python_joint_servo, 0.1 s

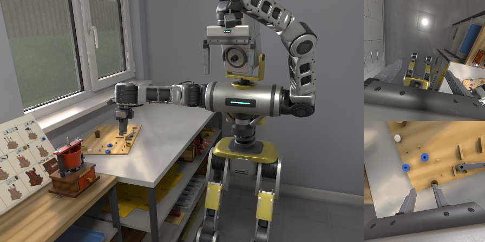R joints 102 33 90 118 93 77 -75, 57 -587 105, 4 -14 -99, -97 -23 -1, 42. L joints 147 -3 -116 43 -32 115 -134, 403 13 485, 0 0 -100, 0 -100 0, 110. Torso joints 360. Base. Camera 1202 189 624, -88 -35 -33, -36 93 -3
right.servo_j([1.785, 0.569, 1.577, 2.067, 1.620, 1.346, -1.317])
right.gripper.move(0.042)
left.servo_j([2.562, -0.052, -2.020, 0.748, -0.550, 2.007, -2.339])
left.gripper.move(0.110)
torso.move(0.360)
base.move(0.000, 0.000, 0.000)

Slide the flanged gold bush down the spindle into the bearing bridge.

right.servo_j([1.776, 0.666, 1.642, 2.082, 1.704, 1.297, -1.470])
